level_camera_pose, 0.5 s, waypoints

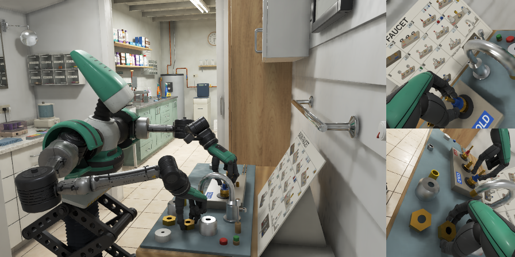R -26 445 901, -2 100 0, 57 1 82, 39, tips 15 19 124, 23 73 125, 6 73 125, -10 40 66, -22 39 60. L 103 379 1063, 4 100 -1, -85 4 52, 17, tips 15 -27 125, 23 -59 127, 6 -60 125, -10 -42 57, -22 -41 51. Base. Camera 470, 0 17 99, 100 2 0
R494611475498600500557501582039t500500500i500500500m500500500r500500500l500500500 L526595516504600499415504552017t500500500i500500500m500500500r500500500l500500500 B500500500

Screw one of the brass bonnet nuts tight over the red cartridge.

R494611475498600500557501582020t501514497i499493498m500494498r500500497l501500497 L525583541503600499415503552067t500522500i500471498m500473500r500502509l501502507
